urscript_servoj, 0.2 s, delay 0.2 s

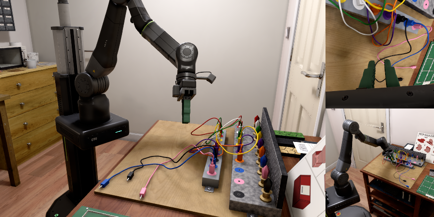R joints -20 35 92 -37 47 -7, 610 40 127, 33 -34 -88, 69 -55 47, 17. Torso joints 391. Camera 1119 -547 407, -69 66 -30, 69 73 0
servoj([-0.3463, 0.6150, 1.6066, -0.6386, 0.8137, -0.1184])
rq_move(217)
set_torso([0.391])

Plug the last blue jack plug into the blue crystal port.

servoj([-0.2417, 0.6198, 1.6715, -0.7381, 0.7958, -0.4014])
